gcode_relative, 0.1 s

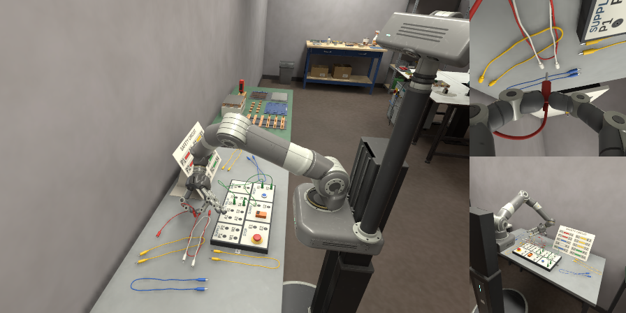R 579 -21 993, -3 70 -71, -96 17 21, 4, tips 0 -17 158, 30 125 157, 0 11 161, -30 126 155. Base. Camera 303 886 1844, 10 -85 -51, -99 -13 2

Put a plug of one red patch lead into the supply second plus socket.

G91 G1 X-18.4 Y-4.6 Z0.0 A0.1 B-1.3 C3.2 S0.0
